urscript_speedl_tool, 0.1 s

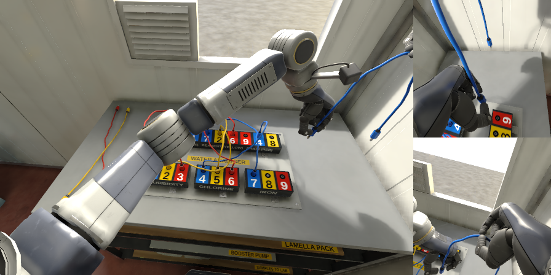R 365 146 341, -43 85 30, 15 -26 95, 0, tips 17 37 106, 19 52 109, 6 44 66, -10 42 59, -21 40 54. L 279 349 335, 4 94 -34, -88 -13 -46, 11, tips 17 -27 106, 18 -63 108, 6 -43 74, -10 -40 66, -21 -39 60. Base. Camera 1387, 0 73 68, 100 0 0

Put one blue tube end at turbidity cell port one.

speedl(in_tool([0.000, 0.000, 0.000, 0.00, 0.00, 0.00]), a=5) # right
rq_move(255) # right
set_thumb([0.000, 0.000, 0.000]) # right
set_index([0.000, 0.000, 0.000]) # right
set_middle([0.000, 0.000, 0.000]) # right
set_ring([0.000, 0.000, 0.000]) # right
set_little([0.000, 0.000, 0.000]) # right
speedl(in_tool([-0.002, -0.004, 0.004, 0.02, 0.01, -0.08]), a=5) # left
rq_move(240) # left
set_thumb([0.000, -0.015, 0.000]) # left
set_index([0.002, 0.015, 0.000]) # left
set_middle([0.000, 0.000, 0.000]) # left
set_ring([0.000, 0.000, 0.000]) # left
set_little([0.000, 0.000, 0.000]) # left
set_base([0.000, 0.000, 0.00])
